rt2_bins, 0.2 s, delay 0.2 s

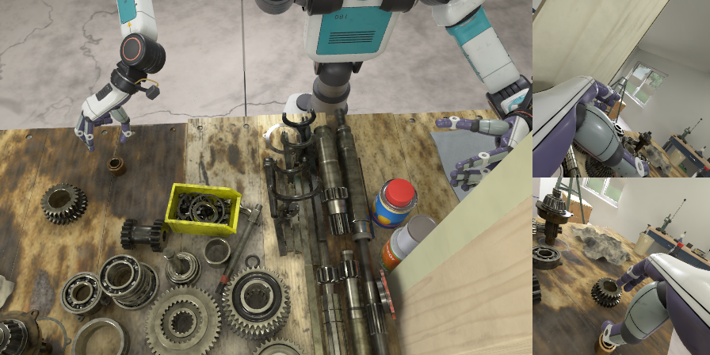R 340 -602 170, 34 -13 -93, 38 -89 26, 58, tips 15 11 122, 24 84 123, 6 84 123, -9 31 78, -18 32 70. L 530 65 384, -10 -99 -10, -96 13 -25, 93, tips 15 10 122, 21 -103 119, 4 -105 123, -13 -106 119, -28 -102 98. Camera 879 -262 937, -48 3 -88, 5 100 0

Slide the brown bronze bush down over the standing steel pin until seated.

0 111 122 108 148 111 95 96 128 128 128 128 128 128 128 128 128 128 128 128 128 128 128 128 128 128 128 128 128 0 128 128 128 128 128 128 128 128 128 128 128 128 128 128 128
